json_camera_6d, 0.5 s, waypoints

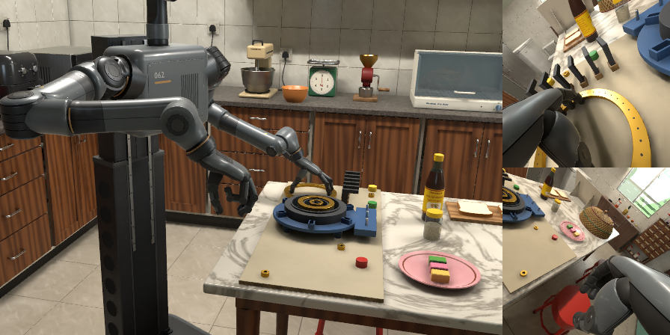R -45 86 1136, -2 96 29, 100 0 8, 30, tips 17 23 123, 26 70 125, 6 70 124, -13 40 66. L 217 93 1959, -6 97 23, -100 -6 2, 96, tips 16 19 118, 30 -117 116, 6 -121 114, -19 -117 113. Base. Camera 681, 2 -96 -29
{"right": {"position": [-0.045, 0.086, 1.136], "rotation": [-0.080, -0.292, 0.953, 0.997, -0.002, 0.083], "gripper": 0.030, "thumb": [0.017, 0.023, 0.123], "index": [0.026, 0.070, 0.125], "middle": [0.006, 0.070, 0.124], "ring": [-0.013, 0.040, 0.066]}, "left": {"position": [0.217, 0.093, 1.959], "rotation": [-0.037, 0.224, -0.974, -0.998, -0.062, 0.023], "gripper": 0.096, "thumb": [0.016, 0.019, 0.118], "index": [0.030, -0.117, 0.116], "middle": [0.006, -0.121, 0.114], "ring": [-0.019, -0.117, 0.113]}, "base": [0.000, 0.000, 0.000]}

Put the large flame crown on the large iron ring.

{"right": {"position": [-0.043, 0.086, 1.136], "rotation": [-0.089, -0.290, 0.953, 0.996, -0.009, 0.090], "gripper": 0.031, "thumb": [0.017, 0.023, 0.124], "index": [0.026, 0.070, 0.125], "middle": [0.006, 0.070, 0.124], "ring": [-0.013, 0.040, 0.067]}, "left": {"position": [0.212, 0.102, 1.963], "rotation": [-0.029, 0.217, -0.976, -0.987, -0.160, -0.006], "gripper": 0.096, "thumb": [0.018, 0.044, 0.097], "index": [0.033, -0.138, 0.098], "middle": [0.006, -0.141, 0.099], "ring": [-0.022, -0.137, 0.099]}, "base": [0.000, 0.000, 0.000]}
